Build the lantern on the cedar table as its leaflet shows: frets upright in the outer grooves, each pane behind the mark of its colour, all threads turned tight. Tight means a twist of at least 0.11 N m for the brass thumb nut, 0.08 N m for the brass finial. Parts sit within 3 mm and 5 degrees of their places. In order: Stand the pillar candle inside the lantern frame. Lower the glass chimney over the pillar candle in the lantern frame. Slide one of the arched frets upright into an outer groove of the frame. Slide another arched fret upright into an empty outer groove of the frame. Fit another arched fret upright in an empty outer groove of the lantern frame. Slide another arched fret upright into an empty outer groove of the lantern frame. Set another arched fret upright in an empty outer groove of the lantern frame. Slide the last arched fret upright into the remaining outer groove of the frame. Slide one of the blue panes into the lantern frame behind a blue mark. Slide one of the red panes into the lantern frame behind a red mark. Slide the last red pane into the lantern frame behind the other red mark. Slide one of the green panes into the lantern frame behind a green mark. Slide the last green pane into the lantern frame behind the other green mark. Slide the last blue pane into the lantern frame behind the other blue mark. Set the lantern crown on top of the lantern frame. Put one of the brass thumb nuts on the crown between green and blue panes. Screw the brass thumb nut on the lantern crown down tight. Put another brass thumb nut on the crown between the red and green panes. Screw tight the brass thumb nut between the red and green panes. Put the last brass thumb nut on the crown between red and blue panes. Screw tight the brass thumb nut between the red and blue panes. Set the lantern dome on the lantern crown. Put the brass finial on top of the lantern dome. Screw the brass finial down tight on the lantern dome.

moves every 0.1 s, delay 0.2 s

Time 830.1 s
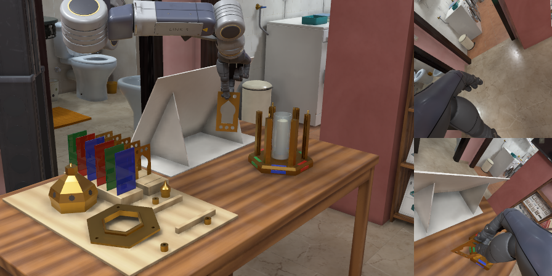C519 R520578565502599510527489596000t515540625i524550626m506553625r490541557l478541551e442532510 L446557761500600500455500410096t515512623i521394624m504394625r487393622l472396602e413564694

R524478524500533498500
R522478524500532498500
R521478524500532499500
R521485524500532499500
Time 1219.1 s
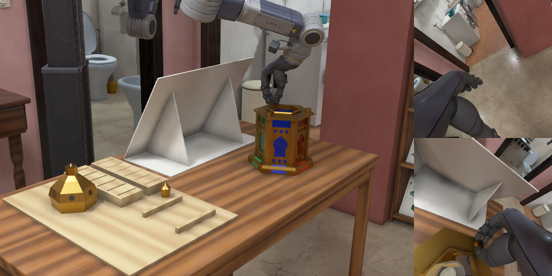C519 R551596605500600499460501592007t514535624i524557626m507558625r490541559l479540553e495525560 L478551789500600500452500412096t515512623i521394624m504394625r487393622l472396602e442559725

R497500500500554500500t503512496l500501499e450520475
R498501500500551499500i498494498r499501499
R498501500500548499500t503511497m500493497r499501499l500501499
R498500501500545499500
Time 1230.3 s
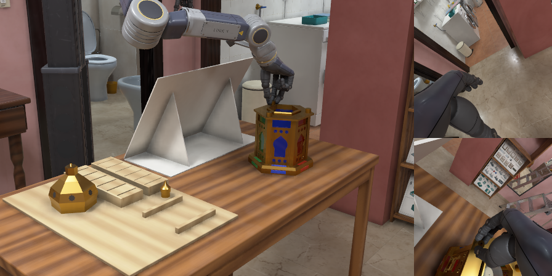C519 R550596605500600500576500565007t514535624i523556625m506560625r490540561l479539555e464539549 L478551789500600500452500412096t515512623i521394624m504394625r487393622l472396602e442559725

R500500500500548500500t505516495i499494498m499488495r500501497l500501498
R500499500500551500500t507517494i499494498l500501498e495529547
R500499499499548500500m500488494r500501498
R500500498499541500500t511517494i499497499r500501498l500501499
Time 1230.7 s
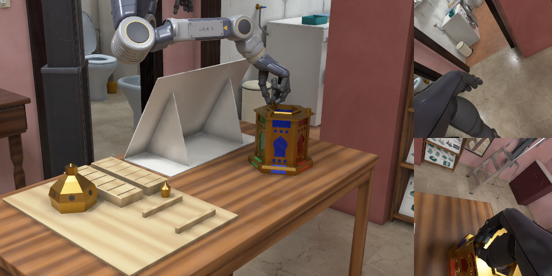C519 R550596606500600501600500502005t509536623i523553624m506560626r490541558l479540553e457552566 L478551789500600500452500412096t515512623i521394624m504394625r487393622l472396602e442559725

R499499497499527500500t508518493m499484492
R499499497
Rt508518494m498482492r500502499
hold
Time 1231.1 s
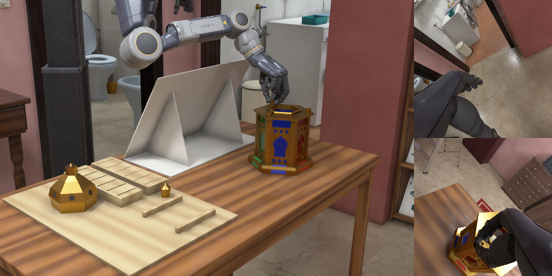C519 R550596606500600500589500454004t512537623i523550623m507562626r490542556l478541551e461555574 L478551790500600500452500412096t515512623i521394624m504394625r487393622l472396602e442559725

Rt507515495m499485493
Rt503506498m500494497r500499500
R499499497500499500500t500499500i500501500m500501500
R499497497500494500500t500498500i500502500m500502500e498498494
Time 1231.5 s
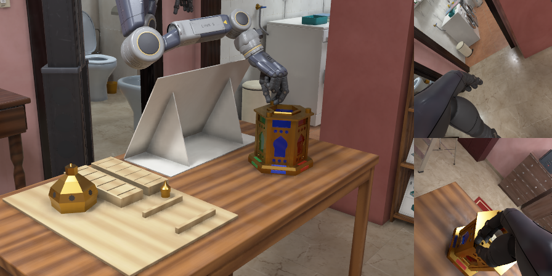C519 R550596606500600500589500454003t512537623i523550623m506561626r490543556l478541551e462555574 L478551790500600500452500412096t515512623i521394624m504394625r487393622l472396602e442559725

R499495497500486500500t501497500i500504500m500503500
R499495497500472500500t501497499e488496482
R498498497500458500500t500498500e488490470
R498501498501459500500i500502501
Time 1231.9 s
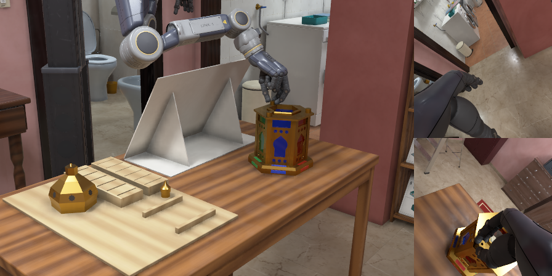C519 R550595606500600500595500468009t512534623i523552623m506564626r490542556l478541551e459554570 L478551790500600500452500412096t515512623i521394624m504394625r487393622l472396602e442559724

R498504499501469500500
R498505499500482500500i500501500m500499500
hold
hold
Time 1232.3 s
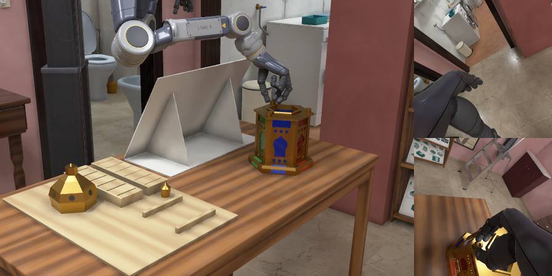C519 R550595606500600500598500518013t512532624i523556624m506565626r490542556l478541551e458549559 L478551789500600500452500412096t515512623i521394624m504394625r487393622l472396602e442559725

Ri500499500
Rt503501501i501503502m500495499r500498507l501498506
Rt503503501i501500502m500493499r500498510l501498508
Rt503504501i500498501m500493499
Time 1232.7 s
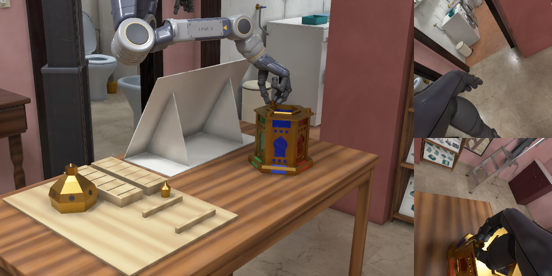C519 R550596606500600500598500521013t512532624i523557624m506564626r490542556l478541551e457549559 L478551789500600500452500412096t515512623i521394624m504394625r487393622l472396602e442559725

Rt501505500i500495500m500499499
Rt501500499i500493499m500500499
Rt500500499
Rt501510497i498496498m500494498
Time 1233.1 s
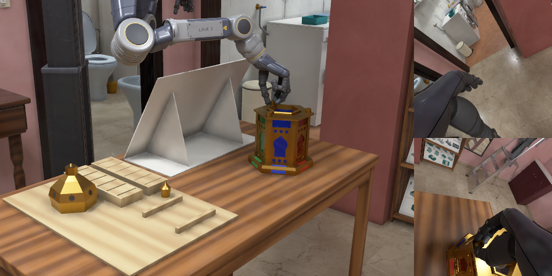C519 R550596605500600500598500521009t515534625i524557626m506560626r490540566l479539559e457549559 L478551789500600500452500412096t515512623i521394624m504394625r487393622l472396602e442559725

Rt502519494i497494497m500490496r500500497l500500497
Rt502521493i497493497m500489496
R499499500501509499500i498492497
R500499500501520499500r500500497l501501498
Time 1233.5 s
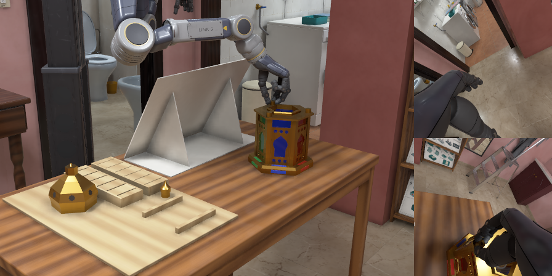C519 R550596606500600500598500521006t515536624i524555625m507560625r490540564l479539557e457549559 L478551789500600500452500412096t515512623i521394624m504394625r487393622l472396602e442559725

R500499500500529500500m499488495l501501498e501513525
R500499500499535500500r500500497l501501498
R500499499500535500500t504519493m498487494r500500497l500500498
R500499498500530500500
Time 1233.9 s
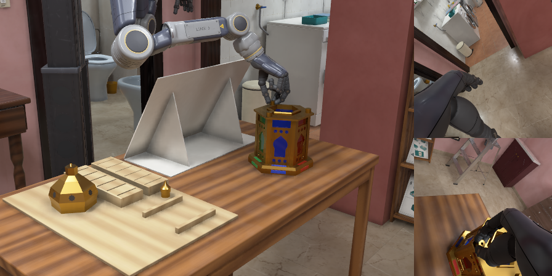C519 R550596606500600500598500481005t512537624i523552625m507561626r491540561l479540555e457554569 L478551789500600500452500412096t515512623i521394624m504394625r487393622l472396602e442559725

R499499498500519500500t508521492i499496498m498485493r499501497l500500498
Rt509523491i499495498m500484492
Rt510524490i498495497m500483491l500501498
Rr500501499
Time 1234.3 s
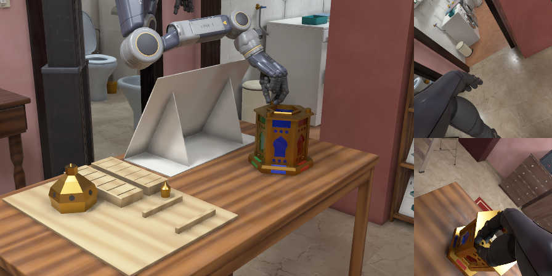C519 R550596606500600501589500454002t510538623i523551624m505561626r490541557l479540552e461555574 L478551790500600500452500412096t515512623i521394624m504394625r487393622l472396602e442559725

R500499498t508521492i498495498m499485493
Rt504509498i500498500m500493498
Rt500499500i501501500m501500500r500499501l500499501
Rt500498500i500502500m500502500
Rt501497500i500504500m500503500
Rt501497500i500505501m500504500
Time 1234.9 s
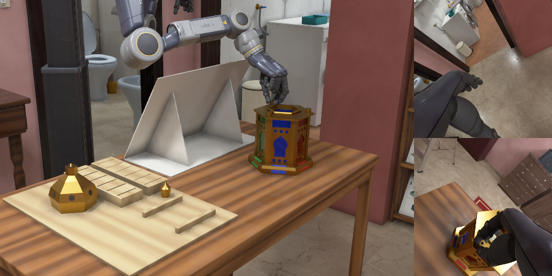C519 R550596606500600500589500454005t510536624i524551624m506562626r490541557l478541552e461555574 L478551790500600500452500412096t515512623i521394624m504394625r487393622l472396602e442559725

Rt503495500i500511501m500505500r500500502l500500502
Rt503496500i501511501m500502499r500501504l501498503
Rt503497500i500509500m500499499r500500505l501499505
Ri500503500m500498499
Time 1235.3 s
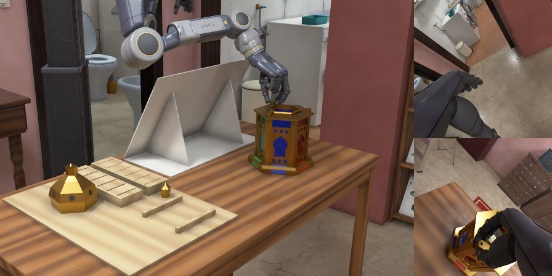C519 R550596606500600500588500453015t512532624i524559625m506566626r490540559l478540553e461555574 L478551789500600500452500412096t515512623i521394624m504394625r487393622l472396602e442559725

Rt501499500i499499500m500497499l500500503
R499499500m500499500r500500502
Rr500500502l500500502
R499490499t501500500r500500502e505497495
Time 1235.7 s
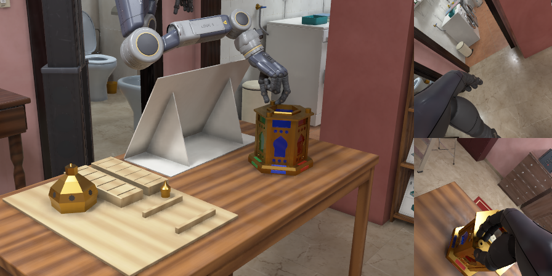C519 R550596606500600500589500454019t514530624i524564625m506564625r490540563l479539558e461555574 L478551789500600500452500412096t515512623i521394624m504394625r487393622l472396602e442559725

R499480499r500500502e508495494
R499476499e509495495
R499477500e509495496
R499485500
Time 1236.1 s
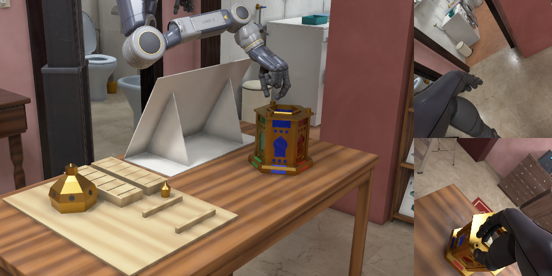C519 R550589606500600500589500454019t515530624i523563625m506564625r490540566l479539559e463554572 L478551789500600500452500412096t515512623i521394624m504394625r487393622l472396602e442559725

hold
hold
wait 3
B501502494
B502506482
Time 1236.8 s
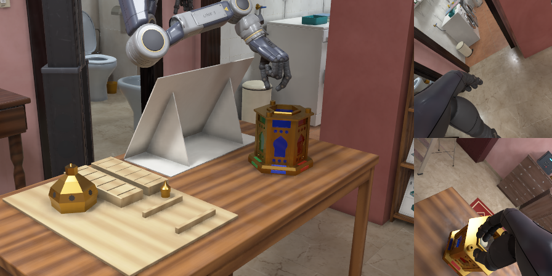C519 R550585606500600500589500454019t515530624i523563625m506564625r490540566l479539559e465553572 L478551789500600500452500412096t515512623i521394624m504394625r487393622l472396602e442559724

B503511467
B505515454
B507519444
B508522435
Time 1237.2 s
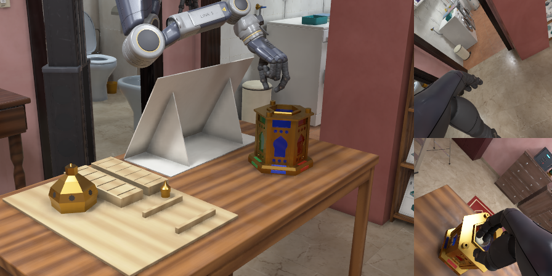C519 R548585600500600501585500448019t515530624i523563625m506564625r490540566l479539559e459553572 L488550788500600500446500416096t515512623i521394624m504394625r487393622l472396602e450559726

B509523430
B509523428
B508523430
B508522434
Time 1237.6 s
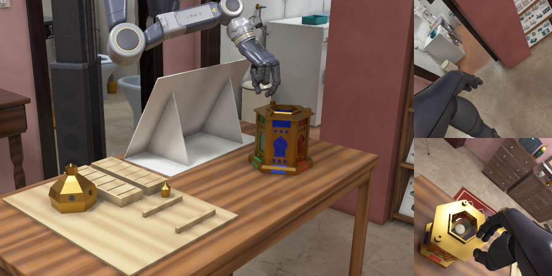C519 R539585585500600500573500432019t515530624i523563625m506564625r490540566l479539559e446553576 L518551782500600500430500428096t515512623i521394624m504394625r487393622l472396602e469559729

B507519442
B506515452
B504511465
B502507480
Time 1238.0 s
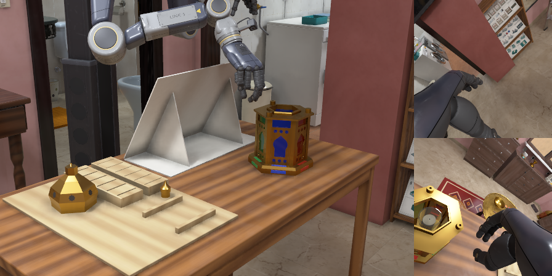C519 R528585573500600500559500419019t515530624i523563625m506564625r490540566l479539559e435553581 L545551770500600500418500443096t515512623i521394624m504394625r487393622l472396602e485559727

hold
R497499500
hold
hold
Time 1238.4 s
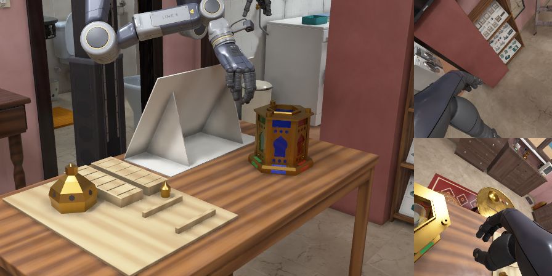C519 R525585570500600501555500416019t515530624i523563625m506564625r490540566l479539559e433553583 L551551766500600500415500447096t515512623i521394624m504394625r487393622l472396602e488559727

hold
hold
hold
hold
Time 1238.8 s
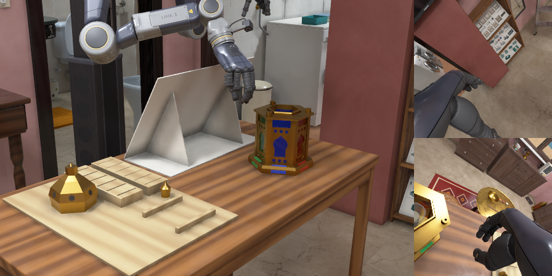C519 R525585570500600501555500416019t515530624i523563625m506564625r490540566l479539559e433553582 L551551766500600500415500447096t515512623i521394624m504394625r487393622l472396602e488559727

hold
Rt500499501i500501501
Rt500493502i500510502m499493495
Rt500479503i498525503m499482480
Rt500466500i494534500m499479463
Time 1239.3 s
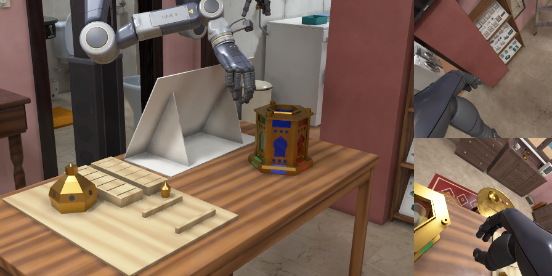C519 R525585570500600500555500416020t515529624i524564626m506564625r490540566l479539559e433553582 L551551766500600500415500447096t515512623i521394624m504394625r487393622l472396602e488559727

Rt500466497i494531496m499486460
Rt500477496i496519495m501497471
Ri498509497m501502488
Ri497505498m501501495
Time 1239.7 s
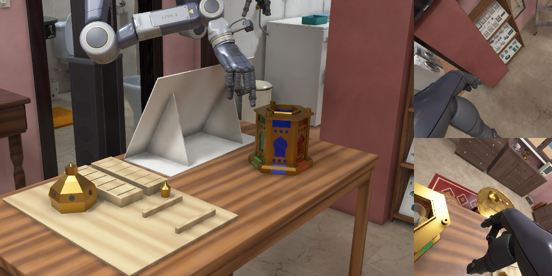C519 R525585570500600500555500416061t515494625i518599626m505542584r490540566l479539559e433553582 L551551766500600500415500447096t515512623i521394624m504394625r487393622l472396602e488559727

Rm500500497
R497497498500498500500t500506502i498492501
R492492494500493500500t500511501i499488501m500500499
R486490489500486500500i500489500
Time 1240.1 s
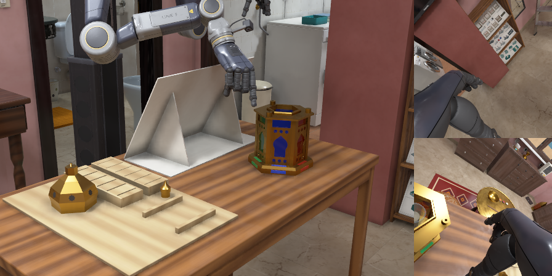C519 R525585570500600500555500417070t515488623i515603625m506544575r490540566l479539559e433553582 L551551766500600500415500447096t515512623i521394624m504394625r487393622l472396602e488559727

R478492482500478500500t500511500
R473494477500473500500t500511500i500493499e461498500
R471495475500471500500t500512500i500489500e461492493
R471495474500470500500t500512500i500488500
